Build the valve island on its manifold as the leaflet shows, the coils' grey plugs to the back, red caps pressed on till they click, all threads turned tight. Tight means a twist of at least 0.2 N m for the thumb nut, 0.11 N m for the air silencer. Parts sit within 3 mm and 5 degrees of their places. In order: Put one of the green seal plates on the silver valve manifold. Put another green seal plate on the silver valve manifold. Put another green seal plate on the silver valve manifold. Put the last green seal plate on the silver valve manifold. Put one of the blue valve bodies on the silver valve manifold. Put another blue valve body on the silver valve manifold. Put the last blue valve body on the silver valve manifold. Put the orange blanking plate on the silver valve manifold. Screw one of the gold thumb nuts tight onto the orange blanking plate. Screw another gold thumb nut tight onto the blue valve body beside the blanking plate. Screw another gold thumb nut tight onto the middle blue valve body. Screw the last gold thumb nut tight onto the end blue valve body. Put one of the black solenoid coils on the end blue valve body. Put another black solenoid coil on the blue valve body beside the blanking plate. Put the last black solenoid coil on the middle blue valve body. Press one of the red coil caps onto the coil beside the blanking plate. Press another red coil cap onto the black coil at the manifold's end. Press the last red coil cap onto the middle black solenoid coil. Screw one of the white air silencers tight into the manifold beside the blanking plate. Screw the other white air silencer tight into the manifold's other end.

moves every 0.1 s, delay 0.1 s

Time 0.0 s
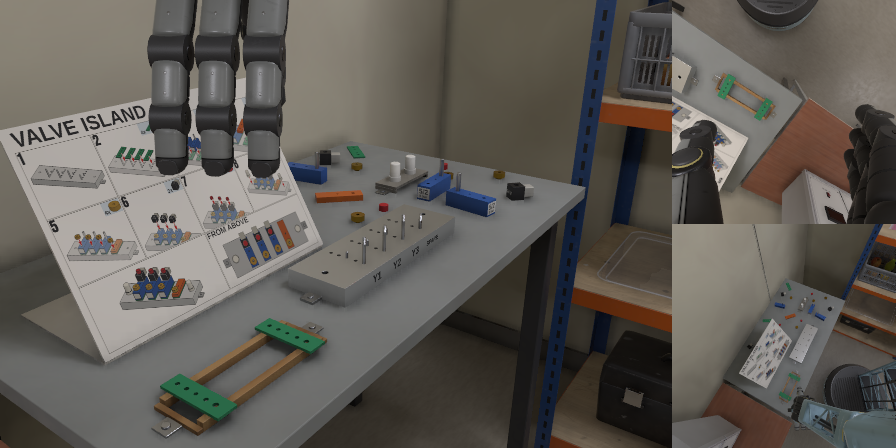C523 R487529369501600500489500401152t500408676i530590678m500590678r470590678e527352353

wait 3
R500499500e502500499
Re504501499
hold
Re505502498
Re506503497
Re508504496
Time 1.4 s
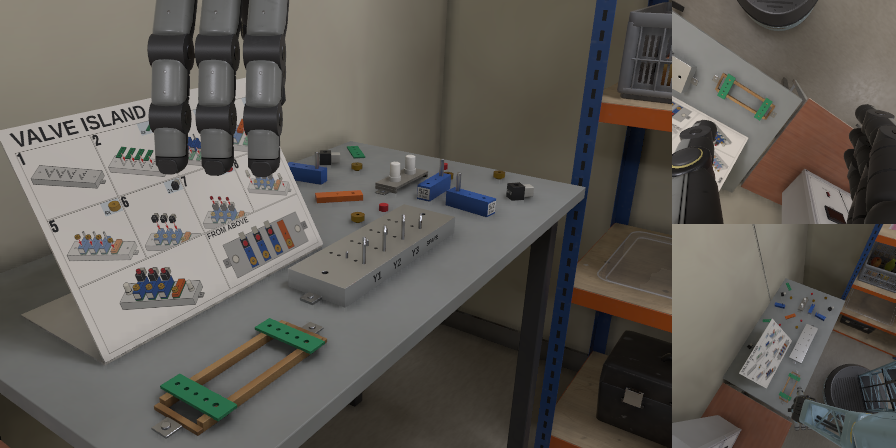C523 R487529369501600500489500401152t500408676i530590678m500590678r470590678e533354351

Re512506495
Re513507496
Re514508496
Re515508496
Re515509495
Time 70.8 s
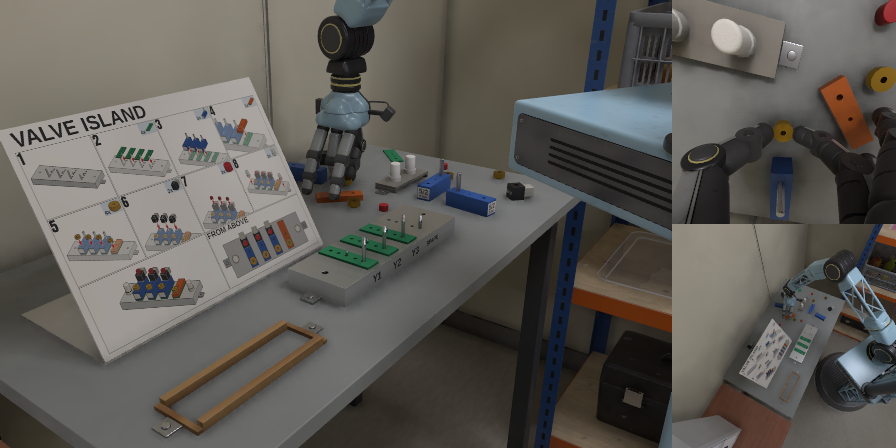C523 R509609566499600501454501411020t500476675i530605671m500520677r470605671e559449513

R500505500
R500500500
hold
hold
hold
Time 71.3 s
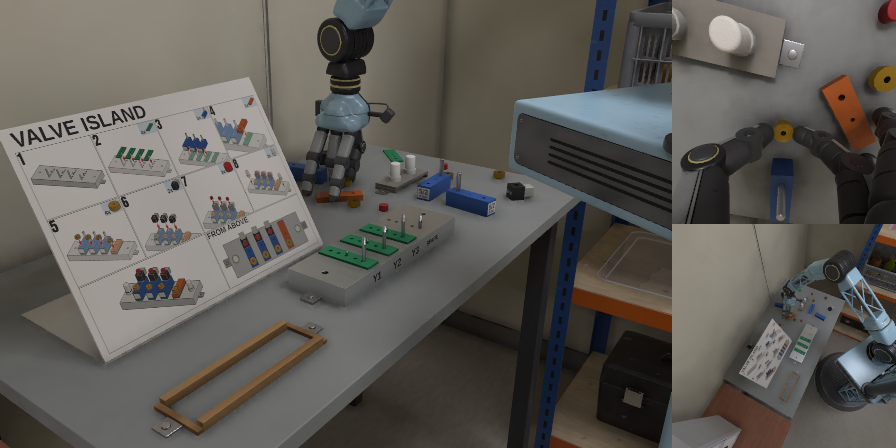C523 R509609566499600501454501411020t500476675i530605671m500520677r470605671e559449513

hold
hold
R501499500t500502500
Rt500501500m500499500
R500498500t500500499m500501500
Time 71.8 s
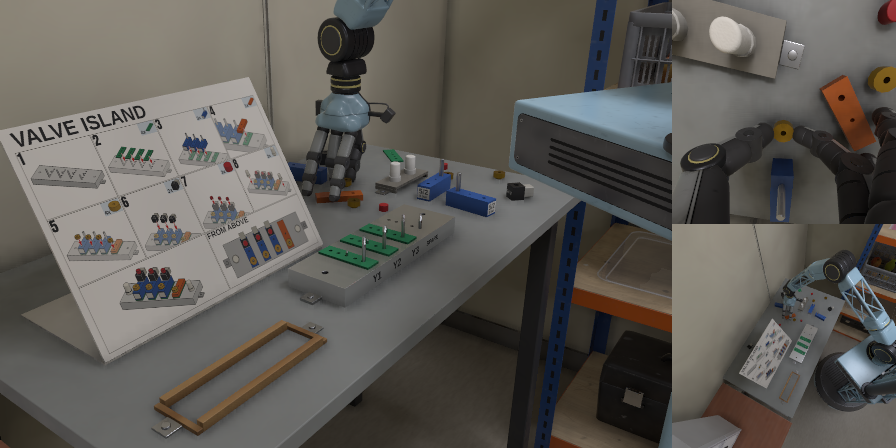C523 R509609566499600501454501411021t500476675i530605671m500520677r470605671e559449513

R500497500t500499500
R500493500m500501500
R500489500t500498500m500501500
R500487500m500502500
R500488500t500498500i500509494m500503500r500510494
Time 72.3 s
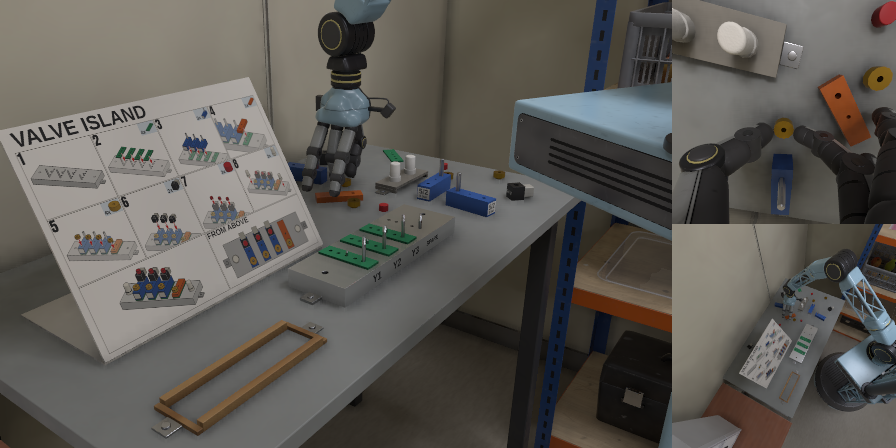C523 R509606566499600501454501411024t500474675i530605671m500522677r470605671e560447512

R500493500t500498500i500514490m500503500r500513491
R500497500t500498501i500514490m500503501r500514490
Ri500511492r500511492
Ri500507495r500507494
Rr500504497
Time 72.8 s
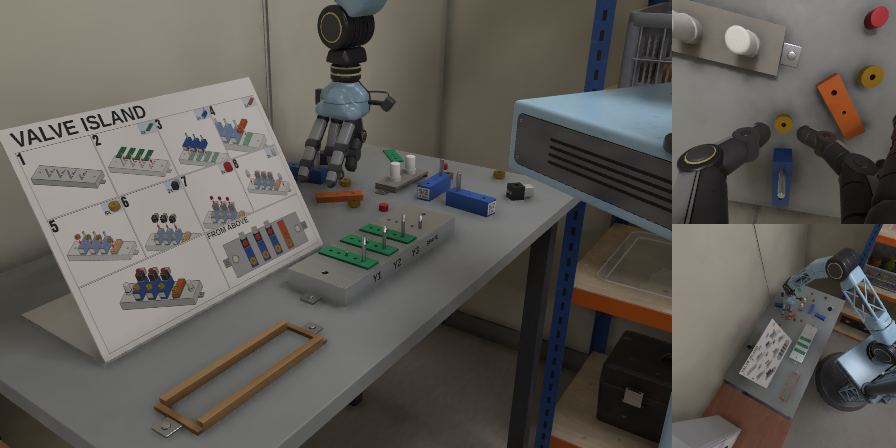C523 R509604566499600501454501411030t500472676i530623658m500526678r470623659e561446512

Rt500497501i500501499m500504501
Rt500481506i500501499m500519505
Rt500458506m500542505
Rt500443500i500502498m500553500
Rt500456496m500546495
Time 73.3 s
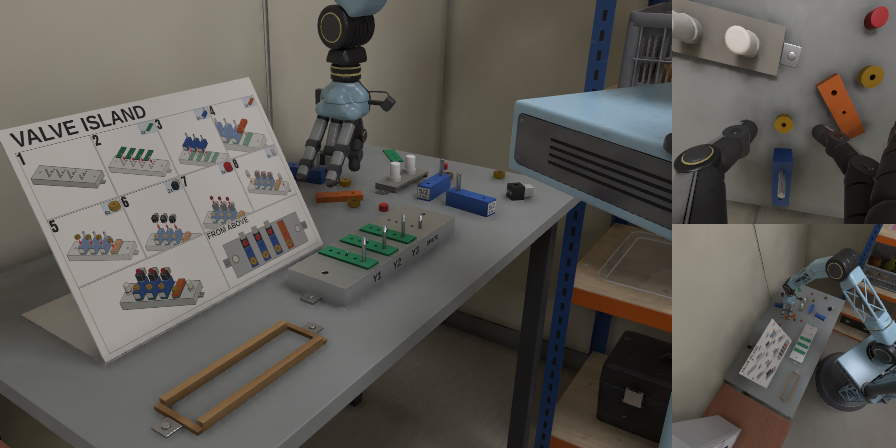C523 R509604566499600501454501411104t500437683i530623659m500564684r470625657e561446512

Rt500474494
Rt500485494i500503497m500511496
hold
Rt500495498
hold
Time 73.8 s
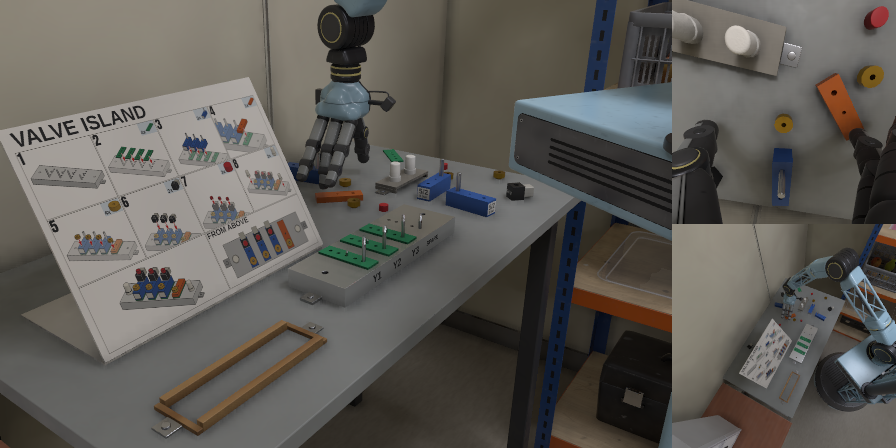C523 R509604566499600501454501411152t500408676i530622659m500590678r470624657e561446512

hold
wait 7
R501495500t500504500i500503498m500496500
R503491501t500507500m500493500
R503488501t500510500m500490500
R504488502500501501500t500510500m500490500
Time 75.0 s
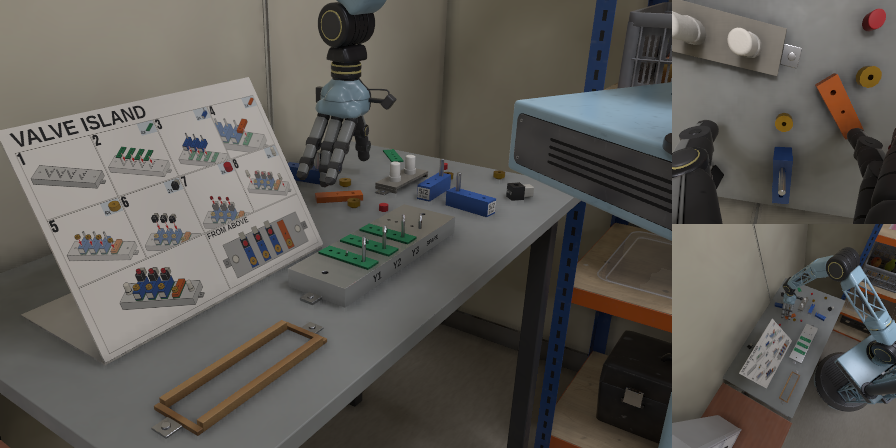C523 R509602566499600501454501411148t500413676i530624658m500584678r470624657e562444511

R505489503500506501500t500510500m500490500
R509490505500511500500t500508500m500490500
R510491505499515500500t500507500m500490500
R511491505499516500500t500506500m500489500
R513493506499516500500t500506499m500489500
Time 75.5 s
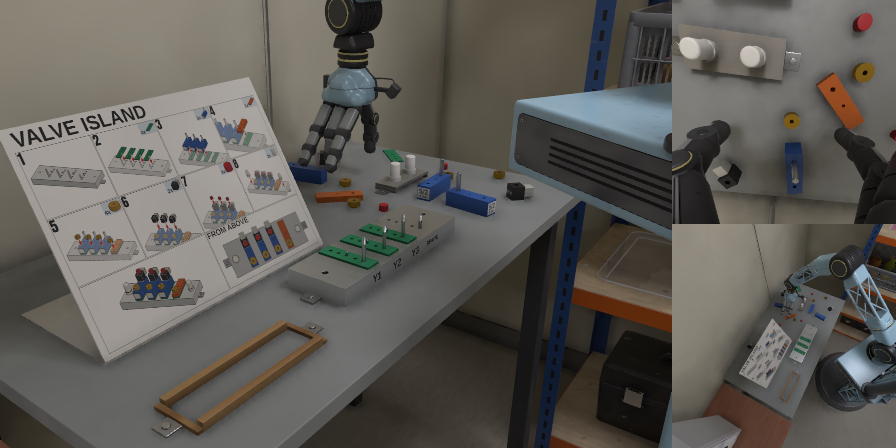C523 R513597568499600501441500420119t500426677i530625657m500568678r470624657e564440509

R514494507500516500500t500507499m500489500
R514496507500517500500t500508499m500489500
R515496507500517500500t500508500m500488500
R515496507499517500500t500509500m500488500
R515497508499517500500t500509500m500488500
